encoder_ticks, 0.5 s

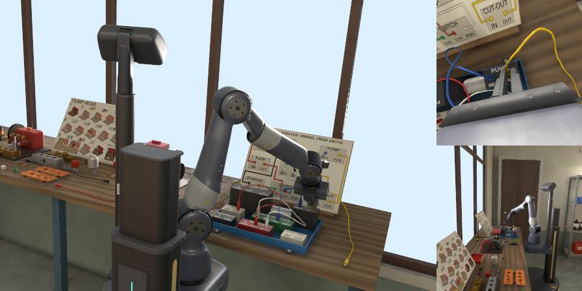R joints 46 21 98 39 42 -71, 454 -278 100, 58 0 -81, 0 -100 0, 11. Torso joints 364. Base. Camera -979 -548 674, 88 40 -26, 43 -90 7
2575,2288,3158,2491,2525,1239,11,364,0,0,2048

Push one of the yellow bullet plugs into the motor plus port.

2574,2288,3158,2488,2526,1241,25,364,0,0,2048
